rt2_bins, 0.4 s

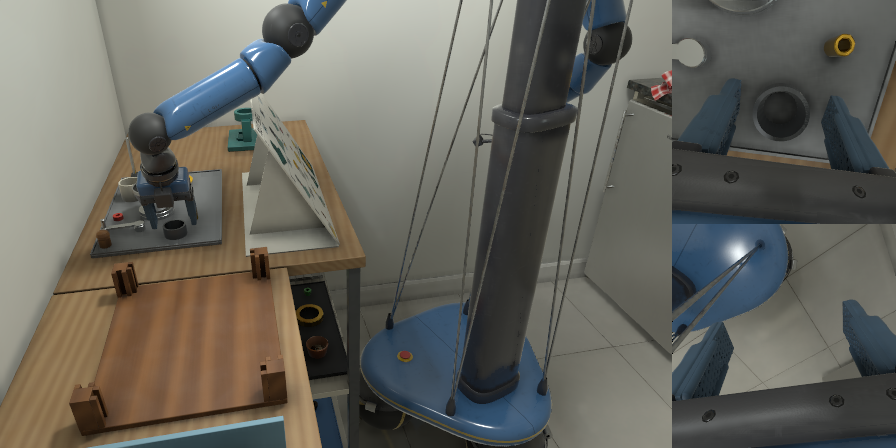R 143 -215 739, 10 0 -99, 76 -64 8, 94. L 144 737 892, 29 -10 -95, -31 -95 0, 70. Base. Camera -874 897 1420, 77 -41 -49, -48 -88 -2

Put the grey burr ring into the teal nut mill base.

0 128 128 128 128 128 128 0 128 128 126 128 127 128 65 128 128 128
